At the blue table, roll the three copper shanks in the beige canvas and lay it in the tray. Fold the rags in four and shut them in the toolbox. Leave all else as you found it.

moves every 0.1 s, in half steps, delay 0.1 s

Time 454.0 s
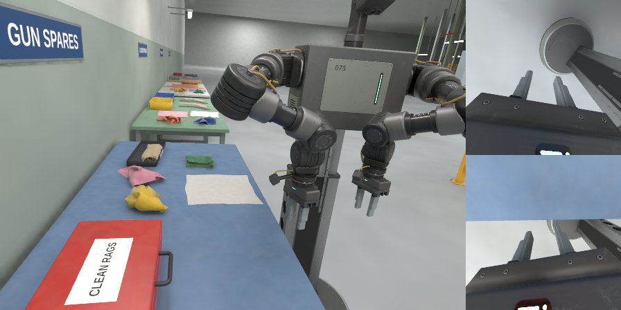C518 R549612438500600500468500595043e495517422 L613613462500600500468500595044e641520415

B503501434
B503501431
R500500503 B503501427
B504501423
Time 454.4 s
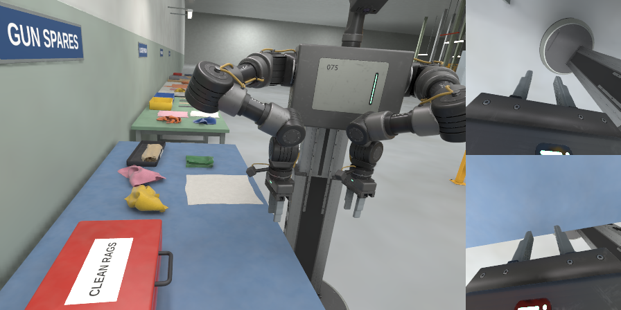C518 R534612448500600500487500599043e477517443 L601613460500600500487500599044e618520407

B504501420
B505501417
B504501414
R499500501500502500500 B504501412
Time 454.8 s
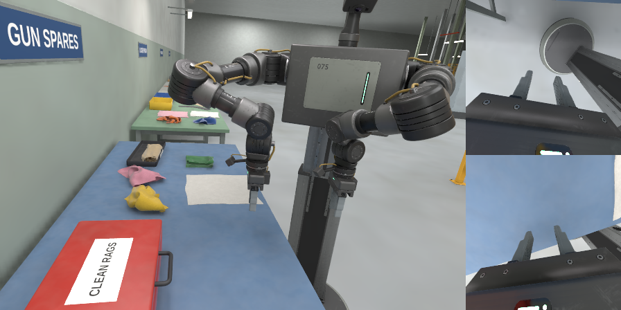C518 R518613463500600500509500600043e461518472 L586613459500600500510500600044e591520405

B505501409
B505501410
B505501407
B505501408
